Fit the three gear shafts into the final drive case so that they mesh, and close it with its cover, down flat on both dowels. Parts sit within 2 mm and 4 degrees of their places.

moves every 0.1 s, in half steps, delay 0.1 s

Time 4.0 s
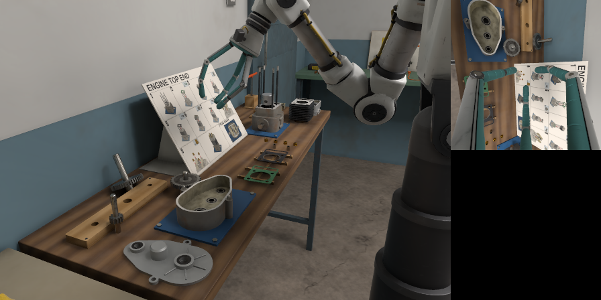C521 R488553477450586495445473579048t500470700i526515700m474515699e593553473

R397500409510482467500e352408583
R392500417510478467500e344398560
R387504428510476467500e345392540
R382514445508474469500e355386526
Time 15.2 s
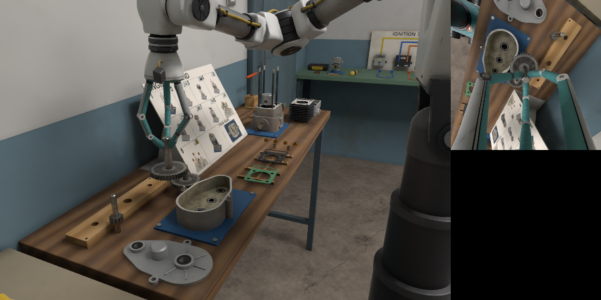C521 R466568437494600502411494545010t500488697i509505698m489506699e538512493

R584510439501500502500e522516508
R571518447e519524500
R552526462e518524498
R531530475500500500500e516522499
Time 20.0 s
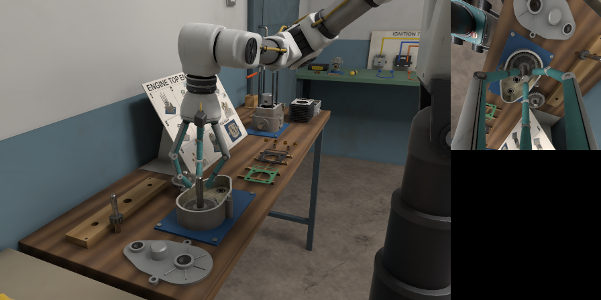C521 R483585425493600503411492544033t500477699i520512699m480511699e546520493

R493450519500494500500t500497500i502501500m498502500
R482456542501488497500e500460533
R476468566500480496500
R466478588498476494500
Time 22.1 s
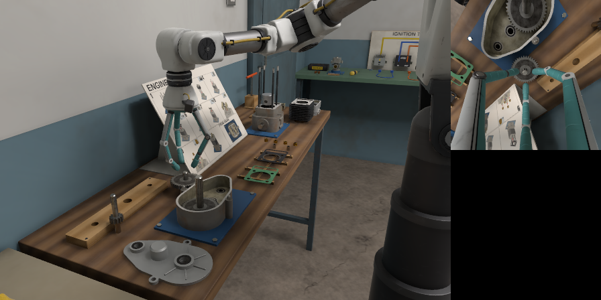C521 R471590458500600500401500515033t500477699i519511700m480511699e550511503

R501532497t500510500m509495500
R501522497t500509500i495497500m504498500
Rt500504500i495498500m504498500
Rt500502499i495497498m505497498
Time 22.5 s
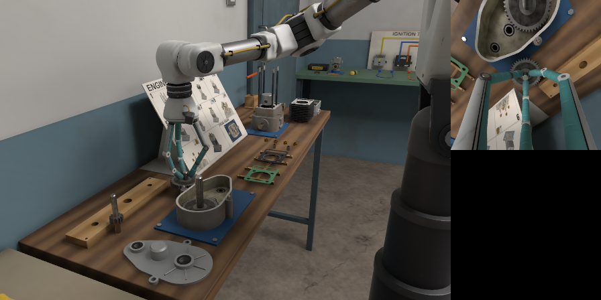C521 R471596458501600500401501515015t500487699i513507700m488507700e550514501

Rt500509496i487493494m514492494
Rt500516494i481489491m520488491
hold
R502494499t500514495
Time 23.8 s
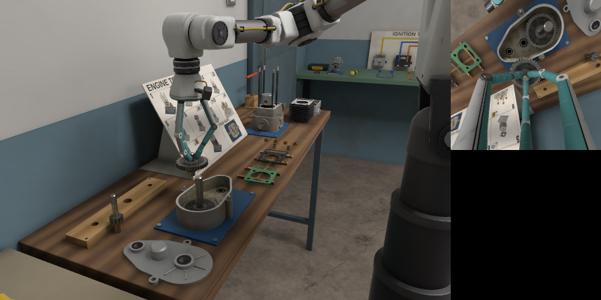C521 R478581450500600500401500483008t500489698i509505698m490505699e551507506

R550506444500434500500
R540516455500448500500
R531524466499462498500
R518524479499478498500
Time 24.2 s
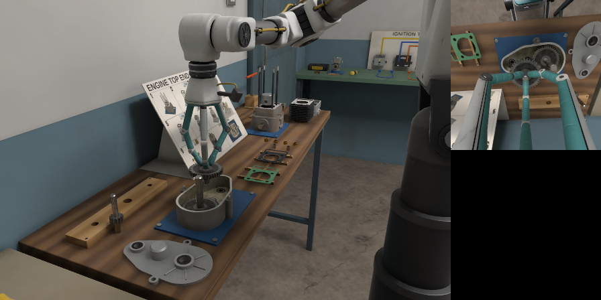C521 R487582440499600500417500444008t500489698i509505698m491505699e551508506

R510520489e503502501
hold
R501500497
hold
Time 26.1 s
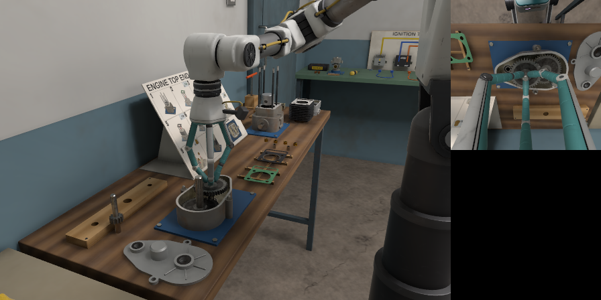C521 R488591438500600500419500442008t500489698i509505698m491505699e552511504

R502508499
R502510499
R502508499
R501508497
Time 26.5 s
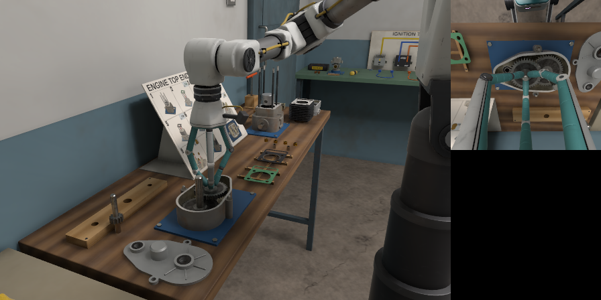C521 R488594438500600499419500442008t500489698i509505698m491505699e552512503

hold
hold
hold
Rt500508497i490494496m511493495
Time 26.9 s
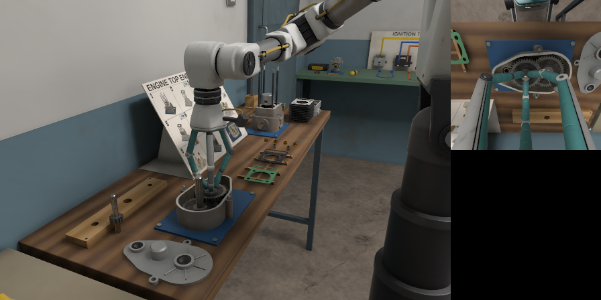C521 R488595438500600499419500442008t500489698i509505698m491505699e552513503

Rt500500501i500500501m500500501
Rt500499500i501500500m499500500
Rt500499500i501501500m499501500
Rt500498499i501501499m499501499
Rt500498500i502501500m498501500
Rt500494500i505503500m495503500
Rt500494501i505503501m495503501
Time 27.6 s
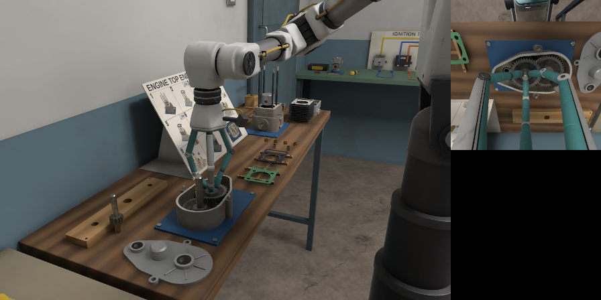C521 R488595438500600499419500442015t500486698i512506699m488507699e552513503

Rt500496501i504503501
R503494498m498501500
R503476498i501501500
R501454497
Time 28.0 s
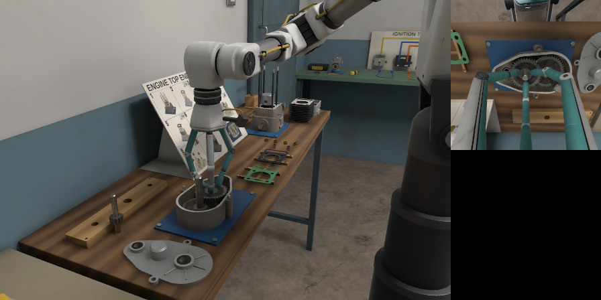C521 R488595438500600499419500442026t500480699i517510700m483510699e552513503

R491428494
R482414487t500497500i503501500m497502500
R464416478500498500500t500495500i505503500m495503500
R443430467i504502500
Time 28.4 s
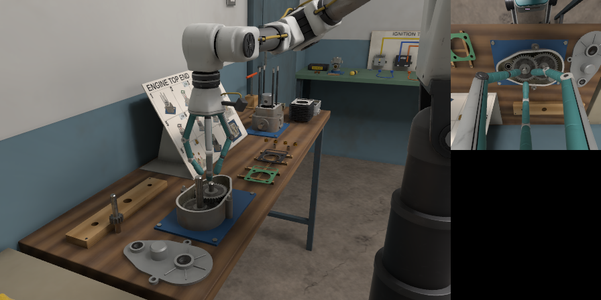C521 R487584437500600499419499442029t500479699i518510700m482510699e550509504

R420450456500496500500e427474457
R404466447t500499500
R394480442501496502500
R391490442
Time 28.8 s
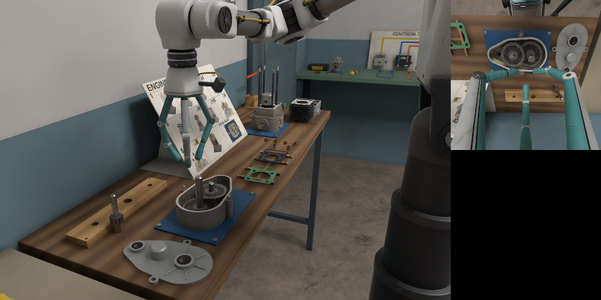C521 R474574431500600499420499440038t500475699i522512700m478513699e538505497

R391498442501496502500
R395502444
R403506448
R413510454501498502500
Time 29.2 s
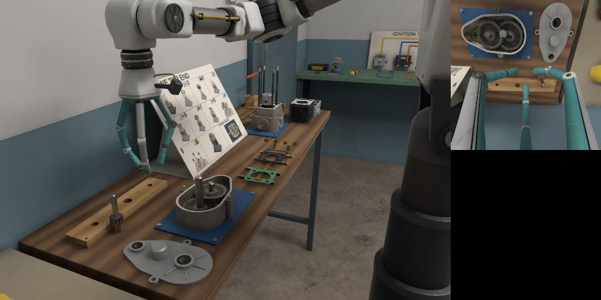C521 R454573421500600500421500439038t500475700i522512700m478513699e523503481

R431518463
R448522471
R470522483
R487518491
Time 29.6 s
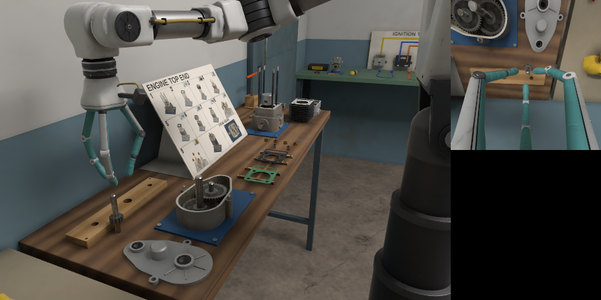C521 R440577414501600500422500438038t500475700i522512700m478513699e515501467

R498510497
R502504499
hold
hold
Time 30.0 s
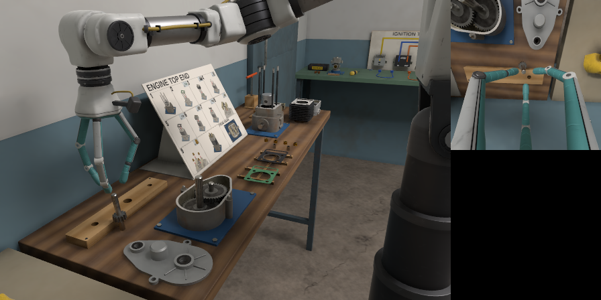C521 R438579413500600500422500438038t500475700i522512700m478513699e515502465

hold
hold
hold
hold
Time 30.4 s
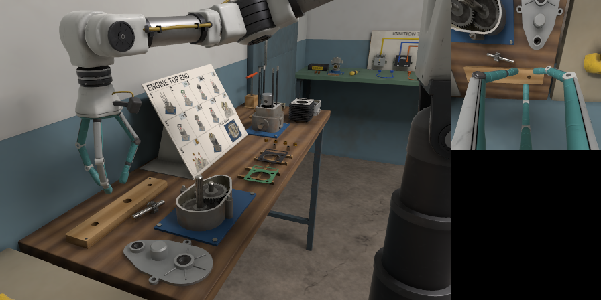C521 R438579413500600500422500438038t500475700i522512700m478513699e515502465

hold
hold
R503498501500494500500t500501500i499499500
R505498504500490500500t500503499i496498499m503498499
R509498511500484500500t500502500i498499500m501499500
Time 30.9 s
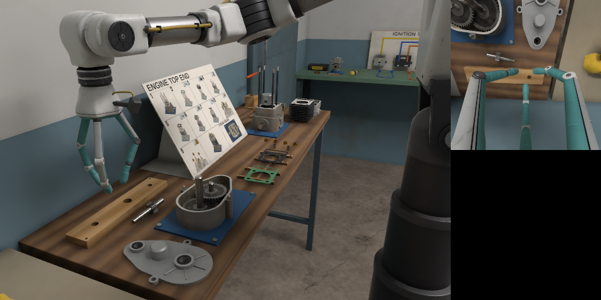C521 R438579413500600500422500437038t500475700i522512700m478513699e515502465

R513498513501478502500t500502500i497499500m502499500
R515498516501470502500t500502500i498499500m502499500e507490526
R519498521500464500500t500501500i499500500m500500501
R519496526500460500500i501501500m500500501
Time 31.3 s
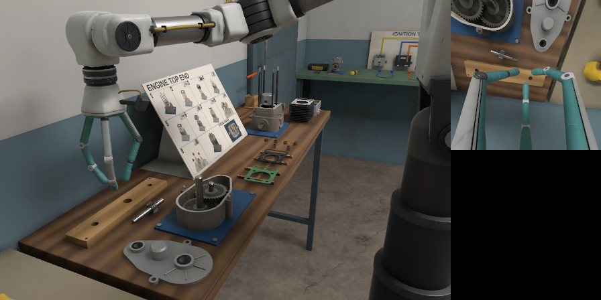C521 R440580415499600500431499428031t500478699i518511699m480511699e516502468

R521498529500458500500
R521498529502456499500
R524500530502454499500m501500500
R523508528502454499500
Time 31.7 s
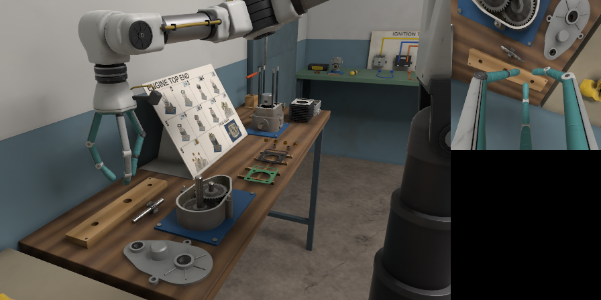C521 R444579421499600500452499412032t500478699i519511699m480511700e519500475

R520520528500458500500
R517542522500464500500
R514562517500474500500
R510576508502484499500
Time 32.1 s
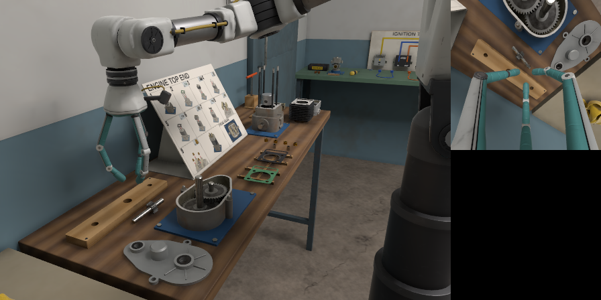C521 R447583426499600500477500403032t500478699i519511699m481512700e522501480

R504578502i499499500m502499499
R501576497500498500500t500501500i500499500m501499500
R501568497t500502500i499499500m501499500e501526480
R501554497t500502499i497498499m503498499
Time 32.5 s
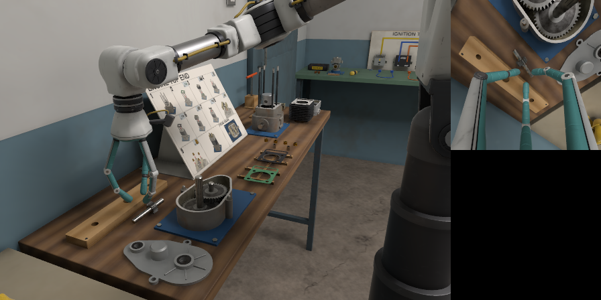C521 R448597428500600500484500401030t500478699i519511699m482511699e523507478

R502540499t500501500i499500500m501500500
R501528497
R502520496t500499501
hold
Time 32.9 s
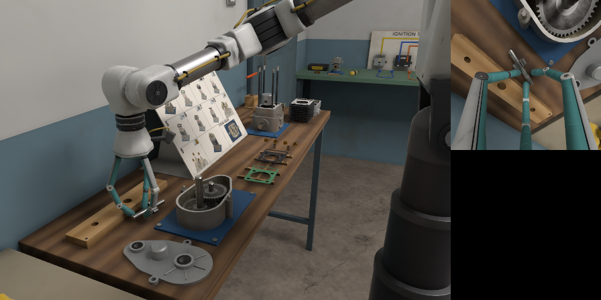C521 R448606428500600500484500401027t500480699i517510699m483510699e524510475

R502502499
hold
Rt500505500i496498500m504497500
hold
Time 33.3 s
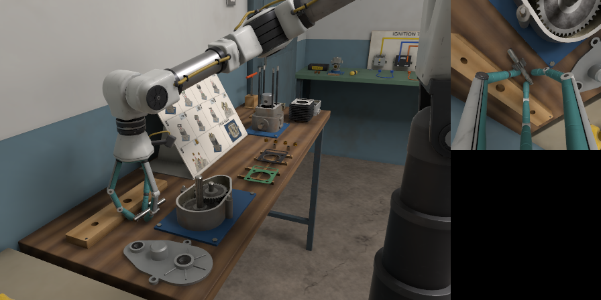C521 R448608428499600500484500401028t500480699i517510699m483511699e524511475

Rt500505500i496498500m504497500
Rt500505500i496497500m504497500
Rt500505500m504497500
Rt500501500i501500500m505498500
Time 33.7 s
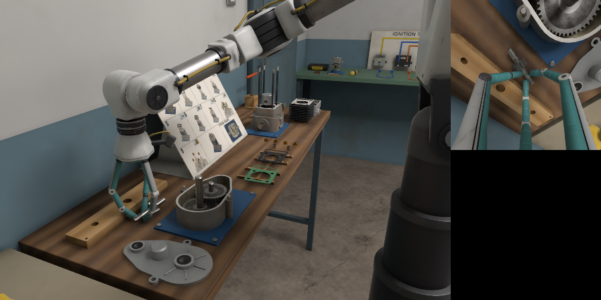C521 R448608428499600500484500401016t500486700i513508699m487507700e524511475

Rt500502499i496498499m504499499
Rt500502499i495497498m502500499
Ri495497498m502500498
hold
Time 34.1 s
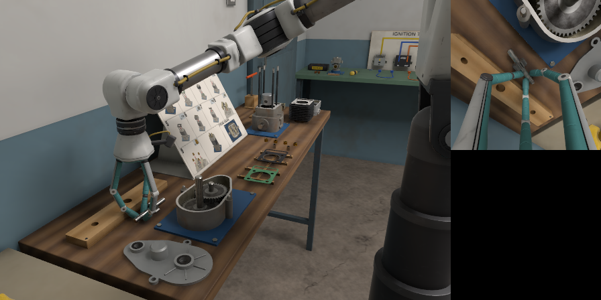C521 R448608428499600500484500401013t500488699i513508700m490505699e524511475

hold
hold
R502494496
R502492496
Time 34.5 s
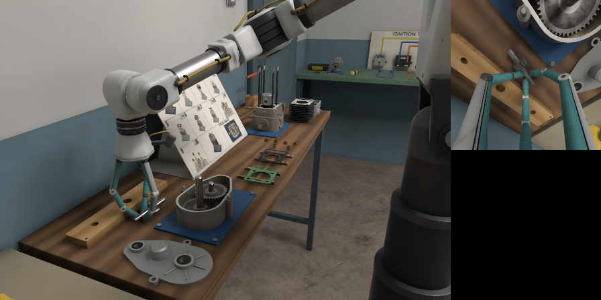C521 R448608428499600500484500401013t500488699i513508699m490505698e524511475

R504488495
R505488497
R505486497
R503486498500498500500
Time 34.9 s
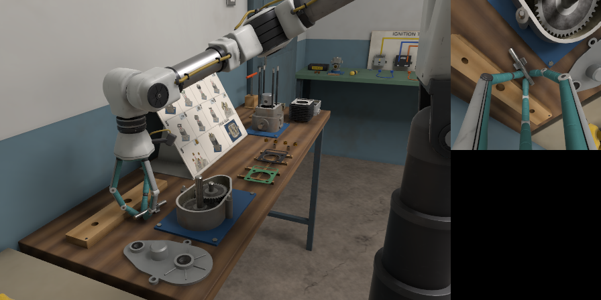C521 R448606427499600500484500401012t500488699i513508699m490505698e524510475

R503486498500494500500
R503486498500490500500
R504484500500486500500
R506484501502486499500i497498499m501500500
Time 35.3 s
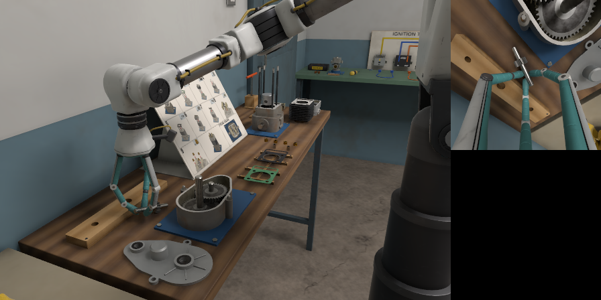C521 R449604427499600500487500401012t500488699i513508699m491505698e524509476

R506482501502484499500
R506482501500482500500
R505482504500478500500
R507482507500476500500t500502499m501500500
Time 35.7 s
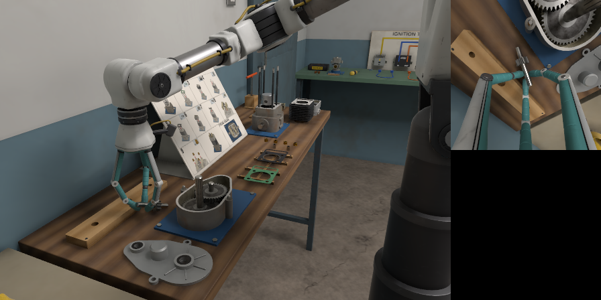C521 R450602428500600500497500400011t500488699i512507699m491505698e524508478

R509482506500474500500
R509482506500472500500
R510482508500470500500i498497500
R510482508502470499500
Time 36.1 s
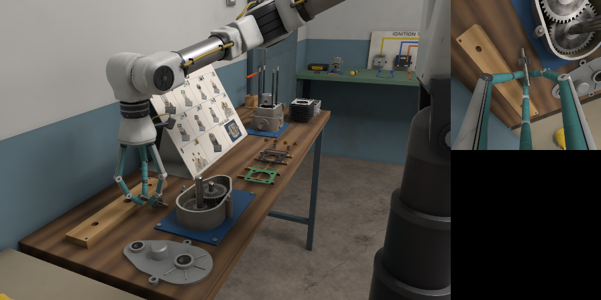C521 R451599429499600500513500401010t500489699i511508699m492505698e525506481

R510484508502470499500i499497500
R510484508500470500500t500502500i499497499m501500500
R511484510500472500500
R512486511500476500500e505484518
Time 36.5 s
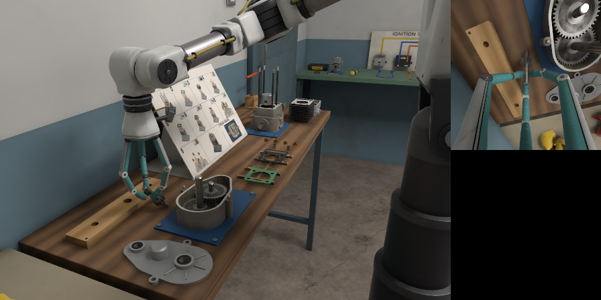C521 R452596431500600500532500405009t500489699i511507699m492505698e525503484

R510488508500482500500e501486513
R506492506500488500500
R504494502500492500500
Ri497499499m501499500
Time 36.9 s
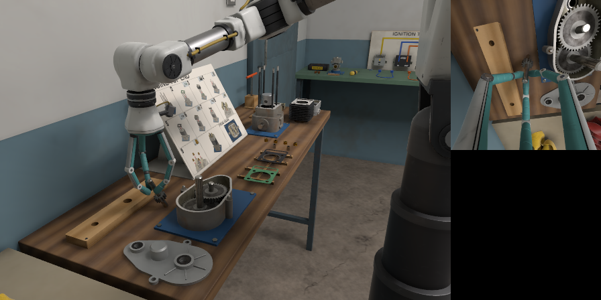C521 R454594433500600500544500410008t500490699i511506699m493505698e526501486

hold
Rt500501500
Ri499499500
Rt500501500i499499500
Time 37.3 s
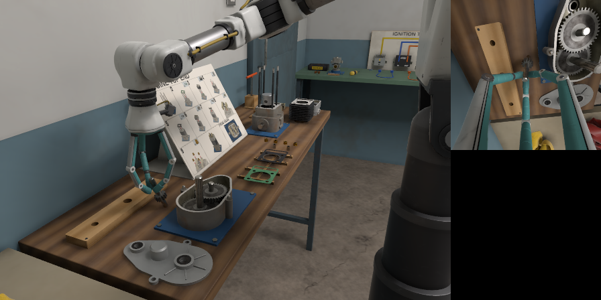C521 R454594433500600500545500411005t500491699i509505698m494504698e526501487

Rt500501500
Rt500503499i497498499m502499499
R502498499t500503499i497498499m503498499
R502498499500502500500t500503499i496498499m503498499
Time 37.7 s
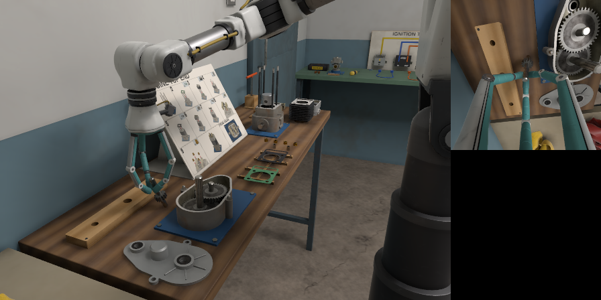C521 R454594433500600500545500411003t500492699i507504698m494503698e526501487

R502498499500506500500
R502498499500510500500m503498499
R503496501502518499500t500502501i499499502m501500502
R503496501502524499500
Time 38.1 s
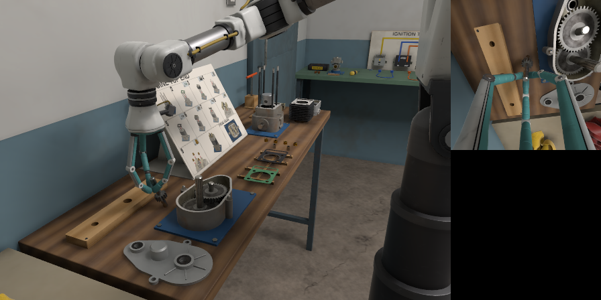C521 R454594434500600500542500409000t500493698i506504698m495503698e527501487

R503496501500526500500t500503501i497498501m502499501
R501498502501524502500t500502499i497498499m503498499
R501498502501520502500t500507497i491494496m509494496
R502498499500514500500t500508497i491494496
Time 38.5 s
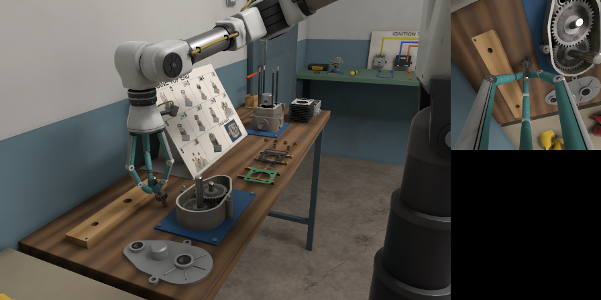C521 R454594434500600500529500404000t500494700i506503700m495504700e527502487

R501498497500510500500t500506498i493496497m508495497
Rm507496497
R502498499t500502499i497498498m503498498
R503498501t500494500i504502499m496502499
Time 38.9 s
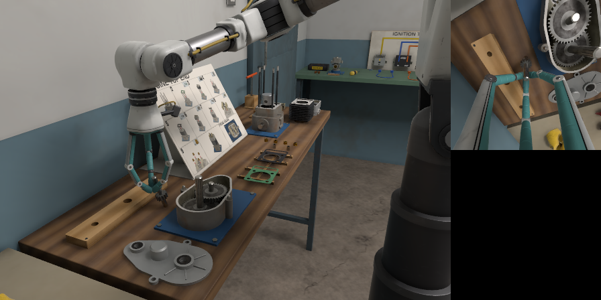C521 R454594435500600500521500402000t500495699i505503700m495503700e527502487

R506498501t500489500i509505500m491505500
R506498501t500490500i509505500m491505500
R507498503
R507498503t500501500i499500500m500500501
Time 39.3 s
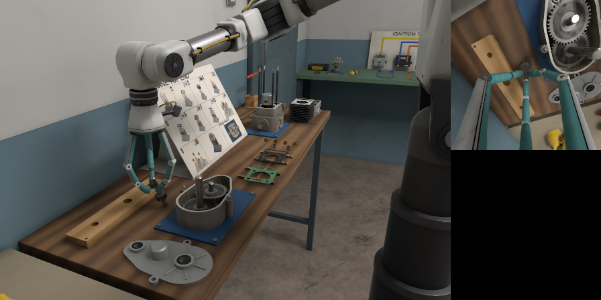C521 R455594435500600500521500402017t500485699i513507699m488507699e528502488

R507498503i498499500m502499500
R507496503
R508494505
R510492505
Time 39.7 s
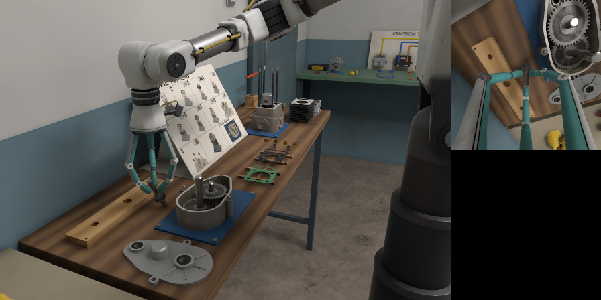C521 R456594436500600500521500402017t500486699i512507699m487508700e529502489

R512490507
R513488509
R514486510
R515486509
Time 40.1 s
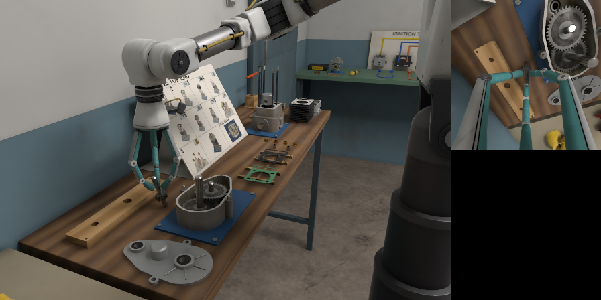C521 R457593437500600500521500402016t500486699i512507699m487508699e530502491

R515488509
R512488507t500502500i498499500m502499500
R509492506i498498499m503498499
R507494503t500506498i492495497m508495497
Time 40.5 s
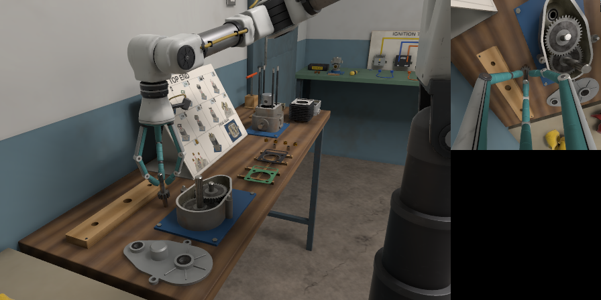C521 R460591439500600500521500402015t500486699i512507699m488507699e532501494

R504496500t500499500i501500500m499500500
Rt500503499i497498499m503498499
Rt500507498i492495497m508496497
Rt500510496i488493495m512493495
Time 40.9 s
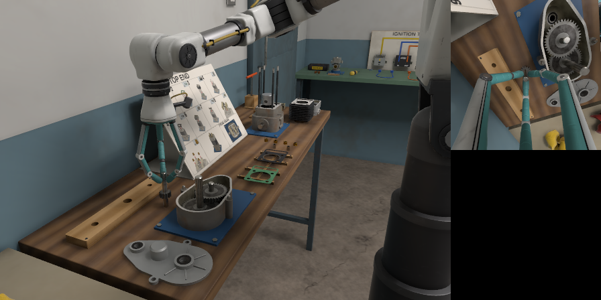C521 R460590440500600500521500402011t500488699i510506698m490505698e533501494

Rt500509497m511494496
R501494497t500510497i487492495m512493496
R501476497t500510496i486491494m513492494
R503454498500502500500t500511496i485491494
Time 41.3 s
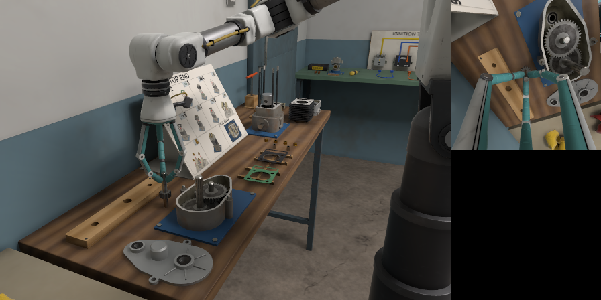C521 R460590440500600500521500402007t500490698i509505698m492505698e533501494

R512430500500506500500m514492494e505464523
R524416504500512500500m513492494
R540416510500522500500
R559428514499532498500
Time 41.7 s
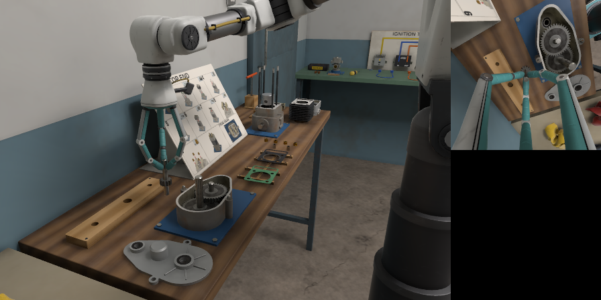C521 R462580441499600500518500402007t500490698i509505698m492505698e533495498

R578450521499544498500
R594470525499552498500
R603490527500558500500
R603504527500558500500
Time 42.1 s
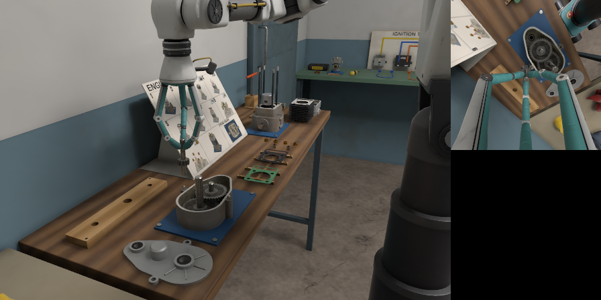C521 R475570444499600500493500400007t500490698i509505698m492505698e543493507

R589522524499550498500
R571534518499540498500
R544540510499526498500
R525540503501514497500
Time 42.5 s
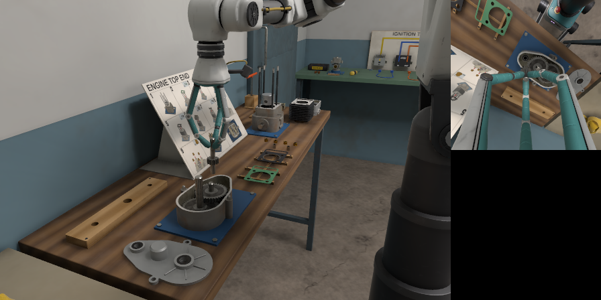C521 R491573449499600499462499408007t500490698i509505698m492505698e556495514

R512530500502506499500
R503518498
R501508497
hold
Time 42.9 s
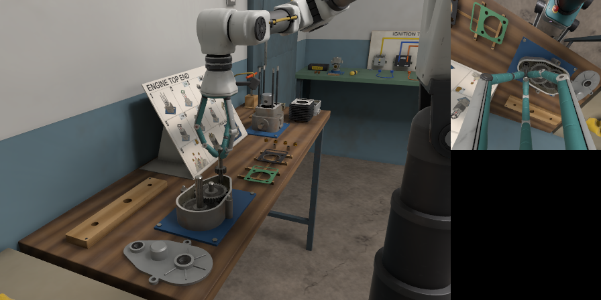C521 R494580450500600500456500410007t500490698i509505698m492505698e559498514

hold
hold
hold
R502500496
R502504496
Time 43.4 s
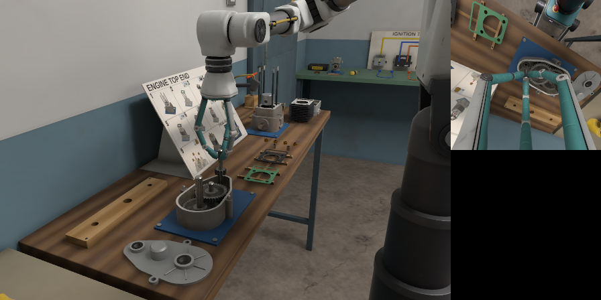C521 R494580450500600500456500410007t500490698i509505698m492505698e559499514

R501508494500498500500
R500510496
R500510496500498500500
R501510497e502496503
